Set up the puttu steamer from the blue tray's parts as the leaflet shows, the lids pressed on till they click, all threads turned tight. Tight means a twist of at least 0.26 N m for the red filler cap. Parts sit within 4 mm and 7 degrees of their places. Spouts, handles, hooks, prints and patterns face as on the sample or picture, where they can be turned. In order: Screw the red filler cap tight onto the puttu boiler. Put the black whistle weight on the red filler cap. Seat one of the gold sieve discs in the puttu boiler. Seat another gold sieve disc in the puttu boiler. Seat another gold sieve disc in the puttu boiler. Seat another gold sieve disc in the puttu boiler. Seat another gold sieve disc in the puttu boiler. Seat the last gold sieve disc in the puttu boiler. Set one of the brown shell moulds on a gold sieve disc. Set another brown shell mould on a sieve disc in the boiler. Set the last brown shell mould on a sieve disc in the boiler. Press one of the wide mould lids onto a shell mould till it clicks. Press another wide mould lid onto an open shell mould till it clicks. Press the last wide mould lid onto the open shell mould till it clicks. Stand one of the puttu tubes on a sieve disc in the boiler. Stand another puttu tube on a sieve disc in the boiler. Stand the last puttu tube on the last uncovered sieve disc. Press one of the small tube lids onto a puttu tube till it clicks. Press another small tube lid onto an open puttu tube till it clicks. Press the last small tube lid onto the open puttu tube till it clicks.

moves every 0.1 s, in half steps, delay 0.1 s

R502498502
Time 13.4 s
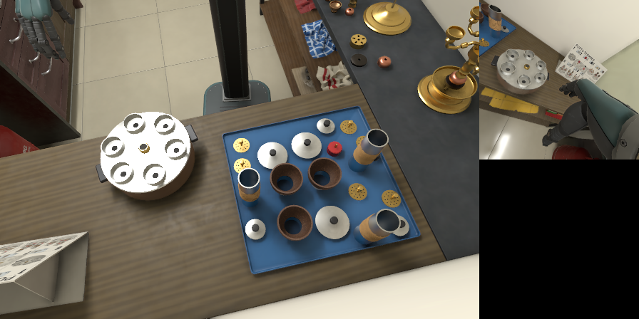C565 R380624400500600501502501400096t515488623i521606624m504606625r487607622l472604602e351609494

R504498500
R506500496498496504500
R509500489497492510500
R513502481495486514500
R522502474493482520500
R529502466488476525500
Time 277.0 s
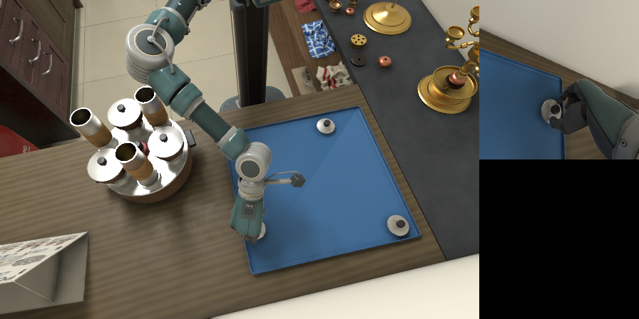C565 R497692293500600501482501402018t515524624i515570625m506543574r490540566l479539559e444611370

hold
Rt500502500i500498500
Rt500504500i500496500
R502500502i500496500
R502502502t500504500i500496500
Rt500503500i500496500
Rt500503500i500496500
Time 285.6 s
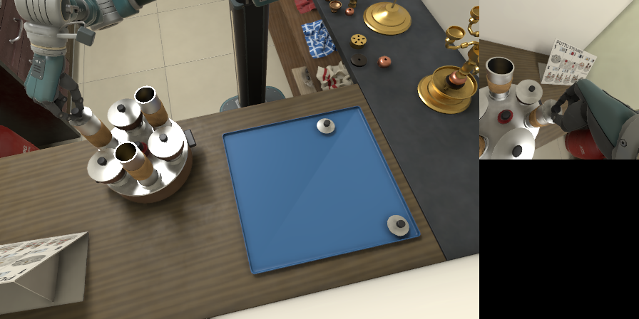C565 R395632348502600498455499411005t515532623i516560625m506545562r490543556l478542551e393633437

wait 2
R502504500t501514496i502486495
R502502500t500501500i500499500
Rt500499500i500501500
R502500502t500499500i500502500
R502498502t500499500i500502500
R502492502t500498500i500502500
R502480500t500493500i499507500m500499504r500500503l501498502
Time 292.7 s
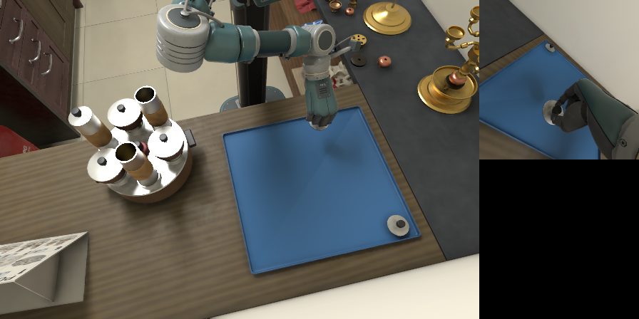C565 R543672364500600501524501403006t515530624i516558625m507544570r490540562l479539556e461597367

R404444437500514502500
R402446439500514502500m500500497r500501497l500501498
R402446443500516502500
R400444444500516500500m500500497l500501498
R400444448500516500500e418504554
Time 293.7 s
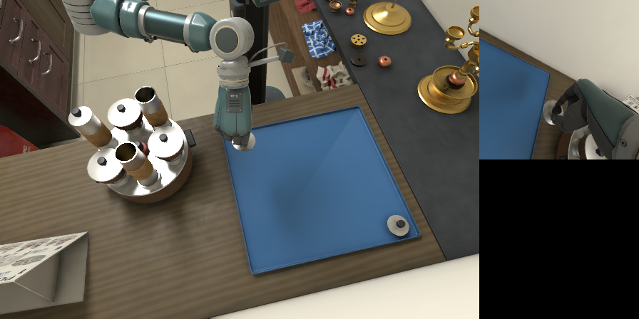C565 R489643334500600501495501400006t515530624i516558625m507545563r490542556l478541551e414595392

R392440472500516500500e461522543
R389442476500516500500e467520540
R389442482500516502500
R389442486500516502500
R386444490500516502500
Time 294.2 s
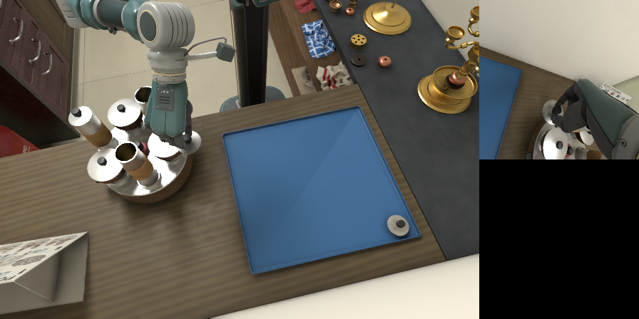C565 R459628326501600501481501402006t515530624i516558625m507545563r489542556l478542551e404601403

R386452492500514500500
R392476496500512500500
R406502501498510502500
R440524504498508502500
R474534502500506502500
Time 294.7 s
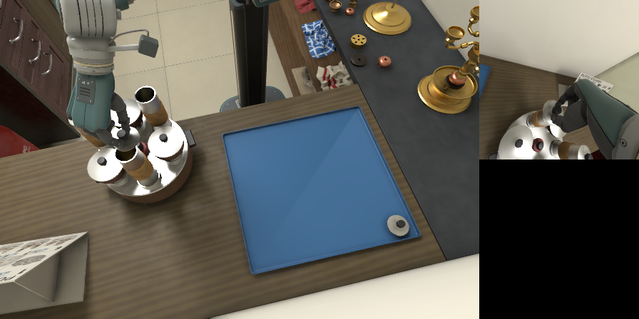C565 R428620324501600501468501405006t515530624i516558625m507545563r489542556l478542551e398609412

R496526502
R502512502
hold
hold
hold
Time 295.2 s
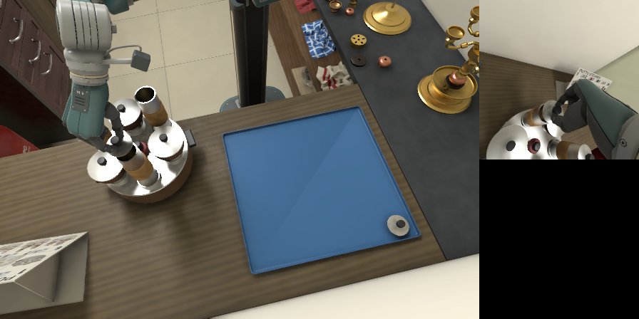C565 R427625324500600501467501406006t515530624i516558625m507545563r489542556l478542551e397610413

R504508502496500498500
R506516502494500496500
R504520504
R502520504498500500500
R502518502
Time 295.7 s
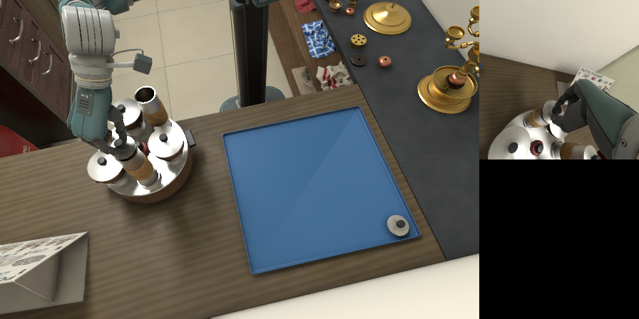C565 R427629324502600499467500406006t515530624i516558625m507545563r489542556l478542551e397612415

R502514502
R502510502
R502510502
R502510504
R502514504
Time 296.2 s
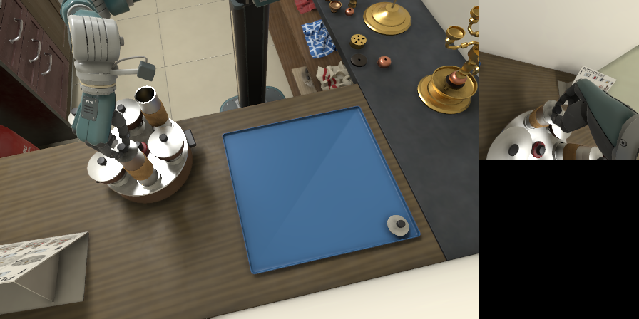C565 R427632323502600498467499406006t515530624i516558625m507545563r489542556l478542551e396613416

R500520502t505527490r500501500
R500524502
R500526502t503526490i505474488
hold
hold
R500532502
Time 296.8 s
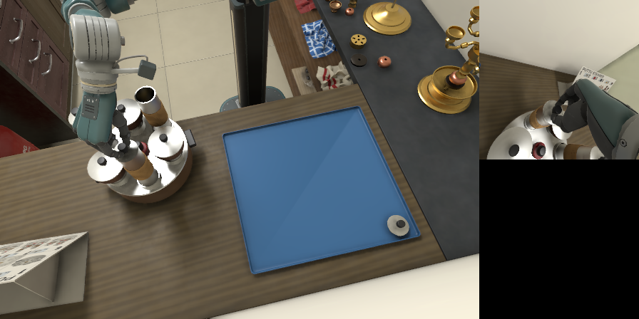C565 R427632324502600496467497406006t515530624i516558625m507545563r490543556l478542551e396613416

R500538502
R500542502
R500546502
hold
R500546500
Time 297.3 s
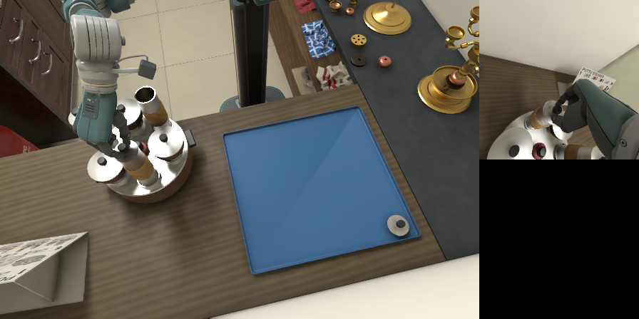C565 R427632324502600495467496406006t515531623i516559625m507545563r490543556l478542551e396613417

hold
hold
R500534502
R500524502
R500514502
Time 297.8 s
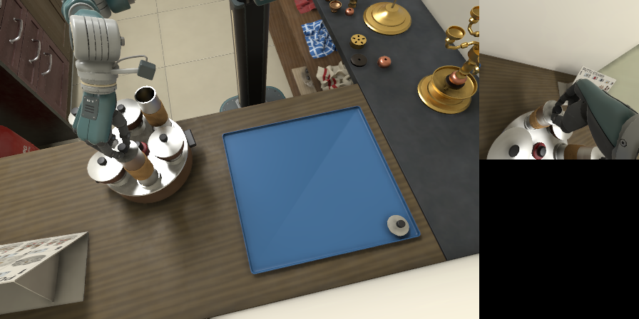C565 R427632323502600496467497406006t515530623i516558625m507545563r490543556l478542551e396613416

R502504504
R502494504
R502486504
R504484504
R504486504
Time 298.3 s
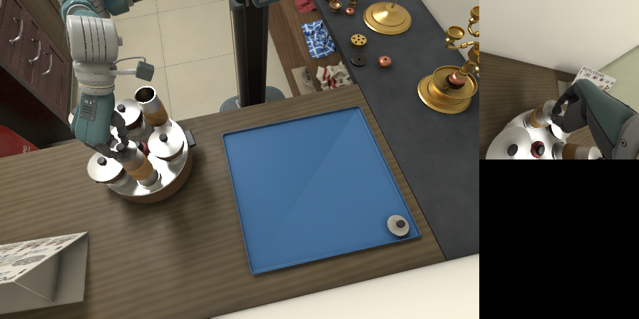C565 R427631323502600499467499406006t515530624i516559625m507545563r490543556l478542551e396613415

hold
hold
hold
R502504504
R504510504
R504512504
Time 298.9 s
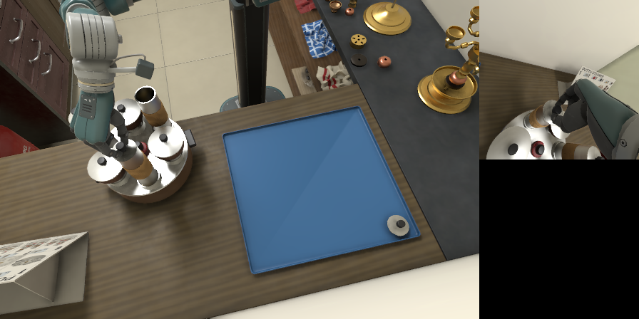C565 R427631324502600498467499406006t515530624i516559625m507545563r490543556l478542551e396612416

R502508504
hold
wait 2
Rt501514496i502486495
R502502502t500501500i500500501
R502500502t500499500i500501500
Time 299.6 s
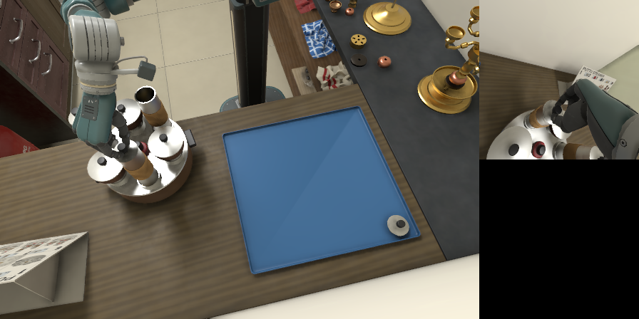C565 R427632324502600498467499406007t515529624i516559626m507545563r490543556l478542551e396613416

Rt500499500i500501500
R502498504t501498499i500502499
R502492504t501498500i500502500
R502478504t501493500i500510500m500499504r500498503l500499501
R502466504t500495501i499508500r500497504l501498505
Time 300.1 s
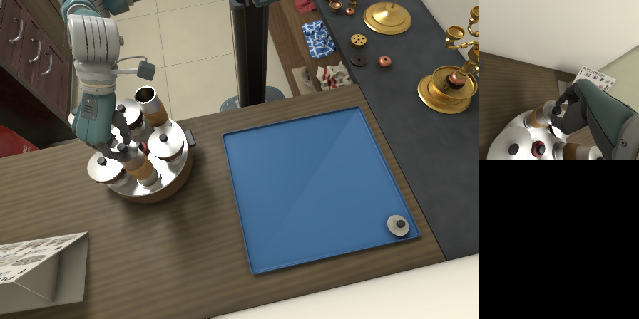C565 R427631324502600499467499406012t515527624i516562625m507545563r490543556l478542551e396613416

R502462504t499498501m500499507r500498507l500499504
R500462502m499500506l500499503
R500464502t500501500m499500506r500500504l500500502
R502464504m500499503
R502476504m500500502r500500502l501500502
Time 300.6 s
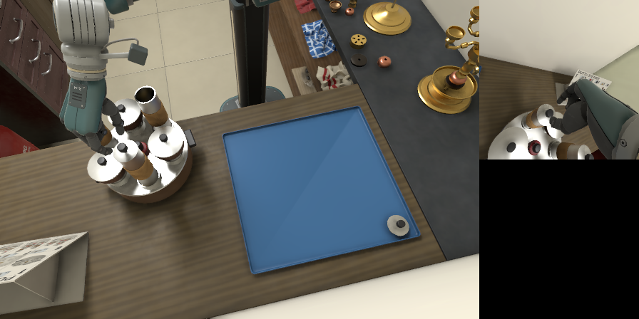C565 R427621324502600498467499406018t515523624i515570625m506543573r490540564l478540557e397610413

Rm500501502r500500502
Rl501500502
hold
B500500501
B506498510
B515496524
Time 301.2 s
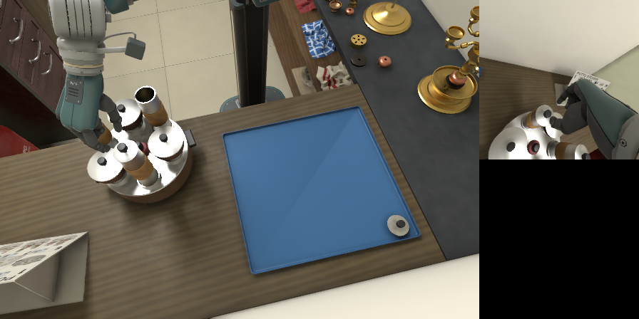C565 R427620324502600498467499406018t515523624i515570625m506544574r490540566l479540559e398609412

B521494533
B518495528
R504500498
hold
hold
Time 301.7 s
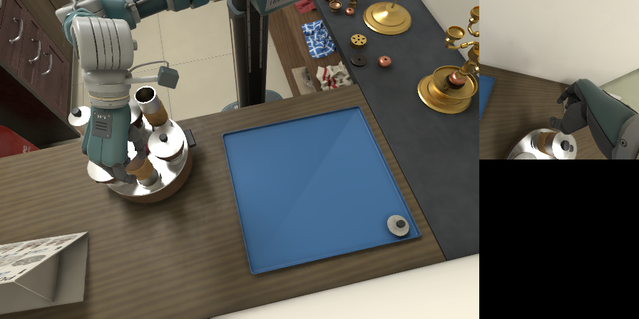C565 R442621308501600499475500403019t515523624i515570625m506544574r490540566l479540559e405609395

hold
hold
hold
hold
hold
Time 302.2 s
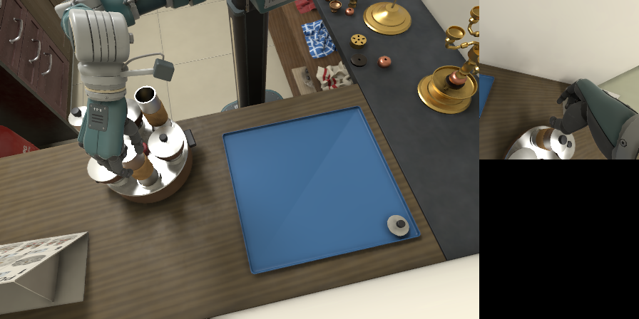C565 R440620311502600499474499403019t515523624i515570625m506544574r490540566l479540559e404609397

hold
hold
R504476502
R512458501500498500500
R548458500500496500500
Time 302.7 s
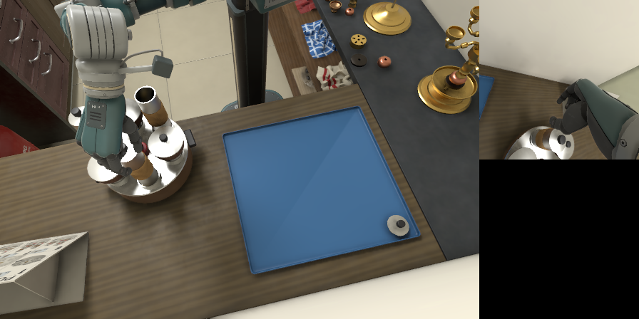C565 R441617311502600498474499403019t515523624i515570625m506544574r490540566l479540559e404609396

R587474494500494498500
R615504490498492498500
R623532489498492498500
R625550491500492496500
R625552491500492496500e541476459
